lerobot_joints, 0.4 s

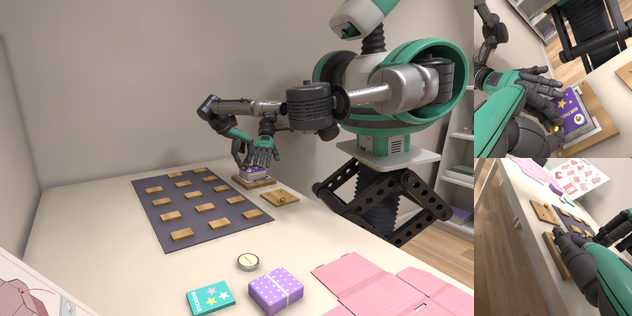R joints -13 34 3 132 75 -69 -52, 338 -134 1, 10 27 -96, 32 90 28, 28, tips 55 104 74, 26 141 100, 4 153 102, -18 145 97, -40 124 84. L joints 90 10 -90 66 120 -92 -100, 443 -46 61, -2 -1 -100, 91 41 -2, 4, tips 16 -38 123, 24 -56 126, 5 -57 125, -10 -43 56, -22 -42 51. Torso joints 219. Base. Camera 578 820 362, -13 -94 -31, -99 14 -1
{"right_j1.pos": -12.8, "right_j2.pos": 34.3, "right_j3.pos": 2.9, "right_j4.pos": 132.1, "right_j5.pos": 74.7, "right_j6.pos": -69.4, "right_j7.pos": -51.6, "right_grip.pos": 30, "right_thumb_x.pos": 55.3, "right_thumb_y.pos": 103.7, "right_thumb_z.pos": 74.3, "right_index_x.pos": 26.4, "right_index_y.pos": 141.0, "right_index_z.pos": 100.2, "right_middle_x.pos": 4.2, "right_middle_y.pos": 153.3, "right_middle_z.pos": 101.8, "right_ring_x.pos": -17.8, "right_ring_y.pos": 144.8, "right_ring_z.pos": 97.4, "right_little_x.pos": -39.9, "right_little_y.pos": 124.2, "right_little_z.pos": 83.9, "left_j1.pos": 90.1, "left_j2.pos": 9.7, "left_j3.pos": -90.1, "left_j4.pos": 65.8, "left_j5.pos": 120.5, "left_j6.pos": -91.6, "left_j7.pos": -100.5, "left_grip.pos": 4, "left_thumb_x.pos": 16.4, "left_thumb_y.pos": -37.7, "left_thumb_z.pos": 123.1, "left_index_x.pos": 23.6, "left_index_y.pos": -56.2, "left_index_z.pos": 125.6, "left_middle_x.pos": 5.4, "left_middle_y.pos": -57.3, "left_middle_z.pos": 124.8, "left_ring_x.pos": -10.0, "left_ring_y.pos": -43.1, "left_ring_z.pos": 55.9, "left_little_x.pos": -21.8, "left_little_y.pos": -41.8, "left_little_z.pos": 51.0, "t1.pos": 218.6, "forward.pos": 0.0, "left.pos": 0.0, "turn_left.pos": 0.0}

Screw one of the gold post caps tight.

{"right_j1.pos": -11.6, "right_j2.pos": 35.2, "right_j3.pos": 1.4, "right_j4.pos": 132.0, "right_j5.pos": 72.6, "right_j6.pos": -70.6, "right_j7.pos": -49.6, "right_grip.pos": 14, "right_thumb_x.pos": 54.9, "right_thumb_y.pos": 103.8, "right_thumb_z.pos": 74.6, "right_index_x.pos": 26.5, "right_index_y.pos": 143.0, "right_index_z.pos": 97.2, "right_middle_x.pos": 5.1, "right_middle_y.pos": 134.9, "right_middle_z.pos": 117.7, "right_ring_x.pos": -16.5, "right_ring_y.pos": 145.0, "right_ring_z.pos": 97.7, "right_little_x.pos": -39.9, "right_little_y.pos": 124.4, "right_little_z.pos": 83.9, "left_j1.pos": 93.7, "left_j2.pos": -8.9, "left_j3.pos": -96.9, "left_j4.pos": 48.8, "left_j5.pos": 110.2, "left_j6.pos": -114.8, "left_j7.pos": -146.2, "left_grip.pos": 0, "left_thumb_x.pos": 12.2, "left_thumb_y.pos": -52.9, "left_thumb_z.pos": 117.1, "left_index_x.pos": 21.7, "left_index_y.pos": -44.8, "left_index_z.pos": 120.7, "left_middle_x.pos": 5.4, "left_middle_y.pos": -47.5, "left_middle_z.pos": 120.2, "left_ring_x.pos": -10.2, "left_ring_y.pos": -43.4, "left_ring_z.pos": 55.8, "left_little_x.pos": -21.2, "left_little_y.pos": -41.0, "left_little_z.pos": 51.3, "t1.pos": 217.6, "forward.pos": 0.0, "left.pos": 0.0, "turn_left.pos": 0.0}
